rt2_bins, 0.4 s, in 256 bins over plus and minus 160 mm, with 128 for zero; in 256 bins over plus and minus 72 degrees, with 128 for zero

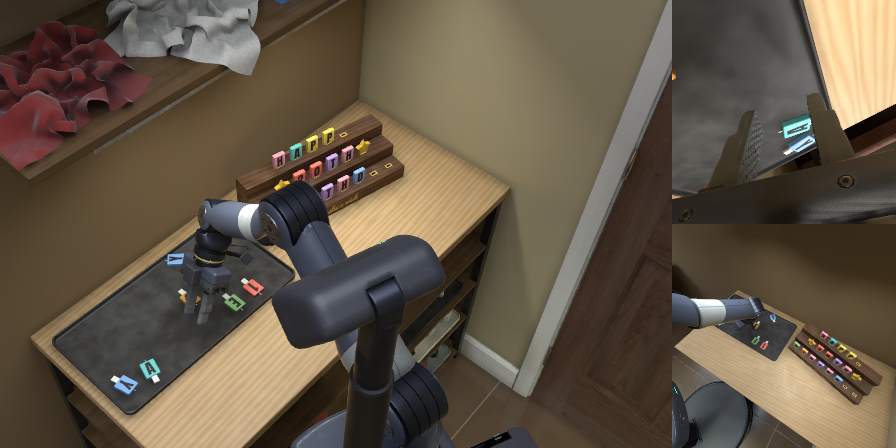R 527 232 76, -35 41 -84, -92 -33 22, 37. Base. Camera -463 421 1461, 59 -31 -74, -42 -91 4

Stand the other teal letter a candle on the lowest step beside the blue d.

0 107 183 120 126 110 192 169 128 128 128
